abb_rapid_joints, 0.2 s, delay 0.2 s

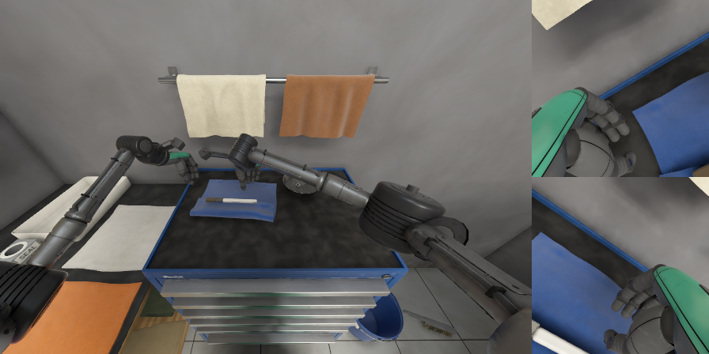R joints 73 6 -74 72 35 -78 67, 583 75 178, 1 5 -100, 100 -4 1, 22, tips 15 28 124, 21 65 125, 4 65 125, -12 66 122, -27 68 109. L joints 43 37 -22 82 51 -72 14, 609 264 183, -1 -24 -97, -100 7 -1, 20, tips 15 -29 124, 21 -65 125, 4 -65 125, -13 -65 122, -27 -67 109. Torso joints 361. Base. Head 0 36. Camera 100 0 580, 79 0 -61, 0 -100 0
T_ROB_R: MoveAbsJ [72.7,5.7,-74.2,71.8,34.7,-77.9,66.8], vmax, fine, tool0;
T_ROB_R: g_MoveTo 22.5;
T_ROB_R: Set_thumb [15.2,27.9,124.1];
T_ROB_R: Set_index [21.0,65.5,125.3];
T_ROB_R: Set_middle [3.7,65.3,125.1];
T_ROB_R: Set_ring [-12.3,66.4,121.7];
T_ROB_R: Set_little [-27.3,67.6,109.0];
T_ROB_L: MoveAbsJ [43.0,36.8,-22.3,82.4,50.8,-71.7,14.3], vmax, fine, tool0;
T_ROB_L: g_MoveTo 20.4;
T_ROB_L: Set_thumb [14.9,-29.1,124.3];
T_ROB_L: Set_index [20.8,-64.6,124.9];
T_ROB_L: Set_middle [3.9,-64.6,125.0];
T_ROB_L: Set_ring [-12.6,-64.7,121.8];
T_ROB_L: Set_little [-27.2,-66.7,108.8];
Set_torso [361.1];
Set_base [0.0,0.0,0.0];
Set_head [-0.1,36.1];

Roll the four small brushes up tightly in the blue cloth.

T_ROB_R: MoveAbsJ [72.5,8.3,-73.1,67.9,36.3,-73.2,63.7], vmax, fine, tool0;
T_ROB_R: Set_thumb [15.2,27.8,124.2];
T_ROB_R: Set_index [21.0,65.7,125.3];
T_ROB_R: Set_middle [3.7,65.7,124.8];
T_ROB_R: Set_ring [-12.3,65.5,121.5];
T_ROB_R: Set_little [-27.6,68.4,109.4];
T_ROB_L: MoveAbsJ [47.2,31.6,-27.3,76.7,44.8,-70.0,14.5], vmax, fine, tool0;
T_ROB_L: g_MoveTo 20.3;
T_ROB_L: Set_thumb [15.0,-28.5,124.2];
T_ROB_L: Set_index [20.9,-65.1,124.7];
T_ROB_L: Set_middle [3.9,-64.5,125.0];
T_ROB_L: Set_ring [-12.6,-64.9,121.8];
T_ROB_L: Set_little [-27.1,-66.8,108.8];
Set_base [0.0,0.1,0.0];
Set_head [-0.2,36.0];
